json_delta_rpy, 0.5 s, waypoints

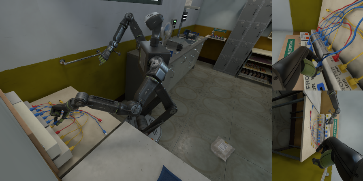R 445 -218 248, 68 -7 -73, 9 100 -1, 13, tips 15 27 125, 15 67 125, 6 44 74, -10 40 66, -22 39 59. L 675 385 162, 51 45 -73, -67 74 0, 5, tips 16 -32 124, 17 -57 124, 6 -45 62, -10 -43 55, -22 -42 51. Base. Camera 364 913 763, -20 -78 -59, -98 19 9

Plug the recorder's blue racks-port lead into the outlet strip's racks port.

{"right": {"position": {"x": 0.3, "y": 0.1, "z": -0.1}, "grip": 0.13, "thumb": {"thumb_x": 0.0, "thumb_y": 0.4, "thumb_z": -0.5}, "index": {"index_x": -0.2, "index_y": -0.4, "index_z": -0.3}, "middle": {"middle_x": -0.1, "middle_y": -0.2, "middle_z": -0.2}, "ring": {"ring_x": -0.1, "ring_y": 0.0, "ring_z": -0.2}, "little": {"little_x": 0.3, "little_y": 0.0, "little_z": 0.1}}, "left": {"position": {"x": 25.0, "y": 17.9, "z": 2.8}, "rotation": {"roll": -1.1, "pitch": 0.7, "yaw": -0.3}, "grip": 0.00, "thumb": {"thumb_x": 1.4, "thumb_y": -13.8, "thumb_z": -4.1}, "index": {"index_x": 1.8, "index_y": 11.4, "index_z": -4.1}, "middle": {"middle_x": 0.0, "middle_y": -0.1, "middle_z": 0.3}, "ring": {"ring_x": -0.2, "ring_y": -0.3, "ring_z": 0.6}, "little": {"little_x": 0.3, "little_y": 0.0, "little_z": 0.2}}}
